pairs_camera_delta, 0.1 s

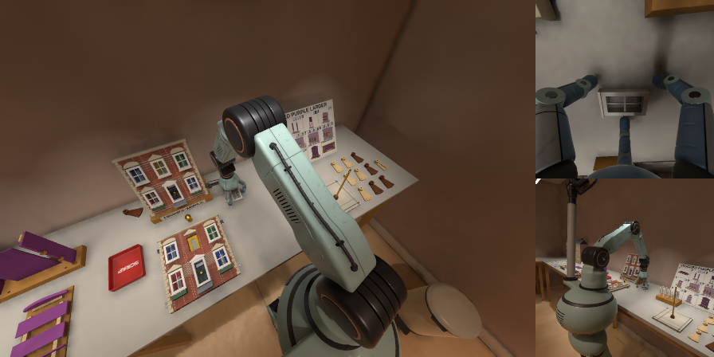R -171 76 872, 0 63 78, 11 -77 63, 87, tips 0 -51 146, 45 25 146, -44 26 147. Base. Camera 745, 0 -63 -78

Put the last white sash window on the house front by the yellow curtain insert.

position x=+0 y=+2 z=+2 rotation rx=+0.1 ry=-0.1 rz=+0.1 thumb thumb_x=+0 thumb_y=-1 thumb_z=+1 index index_x=+0 index_y=+0 index_z=+0 middle middle_x=+0 middle_y=+0 middle_z=+0 | base forward=+0 left=+0 turn_left=+0.0
